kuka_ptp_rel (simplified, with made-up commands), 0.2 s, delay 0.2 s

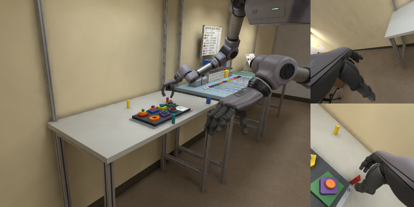R joints -19 27 78 -17 -38 75, 325 -543 924, 4 -5 -100, 66 -75 7, 42, tips 15 18 124, 23 75 125, 5 75 125, -11 40 66, -27 37 59. L joints -3 20 105 22 -58 -7, 493 357 1074, 12 3 -99, -98 18 -11, 96, tips 15 12 123, 26 -105 124, 5 -106 125, -16 -106 122, -40 -102 103. Torso joints 726. Base. Camera 885 846 1340, -30 -90 -31, -95 31 2

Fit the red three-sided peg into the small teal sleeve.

R: PTP_REL {A1 0.27, A2 -0.25, A3 -0.87, A4 -0.48, A5 0.61, A6 0.26}
R: GRIP(42.4)
